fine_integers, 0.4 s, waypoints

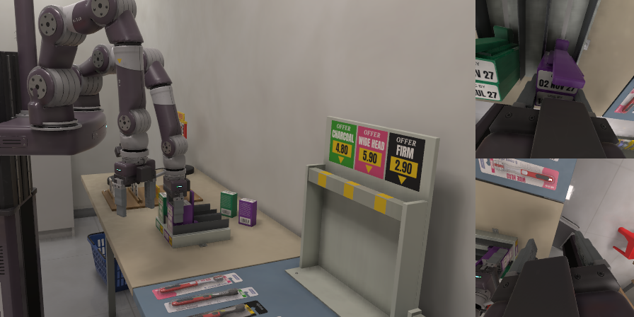R 280 -319 197, 0 1 -100, -74 -67 0, 79. L 378 -90 90, 0 0 -100, 30 -95 0, 59. Base. Camera 386 -1426 570, 13 97 -21, 99 -13 3
27975,-31941,19668,-28652,12695,91,7852,37761,-8972,9039,31034,4822,69,5868,0,0,0

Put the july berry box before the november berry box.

27994,-31960,19644,-28652,12695,100,7852,37724,-8969,8823,31006,4919,102,7866,-42,-28,-2
